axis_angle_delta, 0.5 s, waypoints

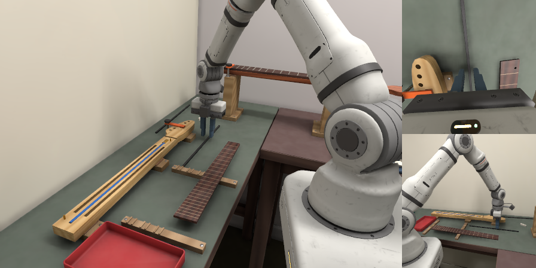R 394 -426 848, 0 0 -100, -97 23 0, 20. Camera 281 487 1283, 13 -89 -43, -99 -16 4

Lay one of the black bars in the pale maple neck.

position: 0.9 3.4 0.0; rotation: 0.14 -0.83 0.54 0.6
